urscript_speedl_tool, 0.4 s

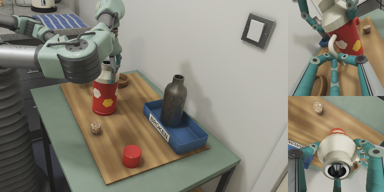R -89 448 827, -1 100 0, -42 0 91, 92, tips 0 -53 146, 54 25 146, -40 30 146. L -136 514 918, 78 27 -57, -59 0 -81, 6, tips 0 14 144, 8 -8 145, -2 -8 143. Base. Camera 622, 6 54 84, 99 -11 0

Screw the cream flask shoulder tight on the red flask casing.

speedl(in_tool([-0.001, 0.001, 0.002, 0.01, -0.01, -0.42]), a=5) # right
rq_move(116) # right
set_thumb([0.001, -0.056, 0.015]) # right
set_index([0.091, 0.021, 0.033]) # right
set_middle([-0.050, 0.062, 0.029]) # right
speedl(in_tool([0.000, 0.000, 0.000, 0.00, 0.00, 0.00]), a=5) # left
rq_move(232) # left
set_thumb([0.000, 0.000, 0.000]) # left
set_index([-0.001, 0.001, -0.002]) # left
set_middle([0.000, 0.000, 0.000]) # left
set_base([0.000, 0.000, 0.000])
